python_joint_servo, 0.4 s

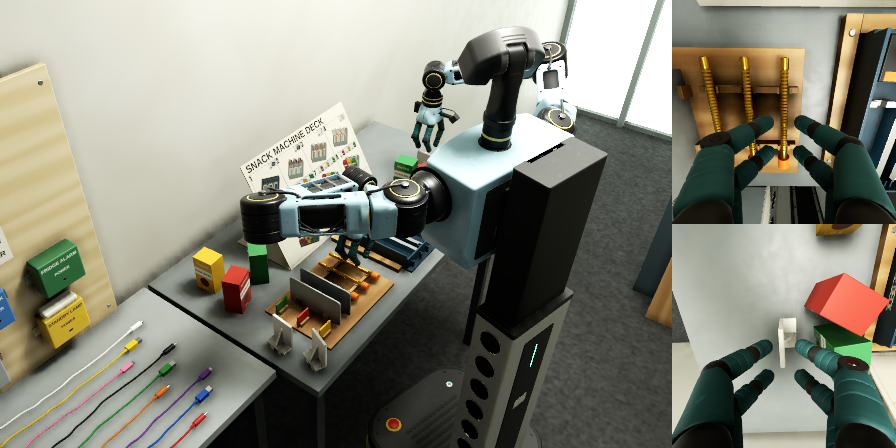R joints 111 55 -122 99 100 -74 -64, 488 -280 922, 0 0 -100, -24 97 1, 22, tips 18 -19 131, 19 19 131, -19 19 131, -19 -19 131. L joints 90 61 -112 144 -108 78 10, 283 172 864, 0 0 -100, 26 -97 0, 20, tips 19 18 131, 19 -18 131, -19 -18 131, -19 18 131. Torso joints 681. Base. Camera -635 978 1948, 61 -49 -63, -62 -78 1
right.servo_j([1.941, 0.955, -2.123, 1.727, 1.752, -1.299, -1.122])
right.gripper.move(0.022)
right.move_thumb(0.018, -0.019, 0.131)
right.move_index(0.019, 0.019, 0.131)
right.move_middle(-0.019, 0.019, 0.131)
right.move_ring(-0.019, -0.019, 0.131)
left.servo_j([1.574, 1.065, -1.947, 2.510, -1.879, 1.355, 0.168])
left.gripper.move(0.020)
left.move_thumb(0.019, 0.018, 0.131)
left.move_index(0.019, -0.018, 0.131)
left.move_middle(-0.019, -0.018, 0.131)
left.move_ring(-0.019, 0.018, 0.131)
torso.move(0.681)
base.move(0.000, 0.000, 0.000)

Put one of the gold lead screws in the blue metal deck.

right.servo_j([1.936, 0.961, -2.126, 1.730, 1.737, -1.291, -1.146])
